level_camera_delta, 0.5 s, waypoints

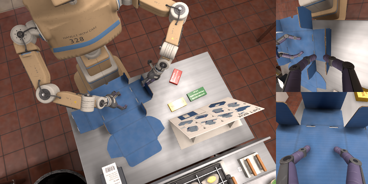R -82 1243 361, 52 81 28, 48 0 -88, 65, tips 0 -41 146, 0 41 146. L 69 1168 444, -36 91 -19, 80 41 44, 17, tips 0 11 142, 0 -23 146. Base. Camera 2081, 1 95 32, 100 -1 0

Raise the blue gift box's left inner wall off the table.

R498511500500500502510t500498501i500509501 L496490498498500504512t500511504i500500500 B500500500
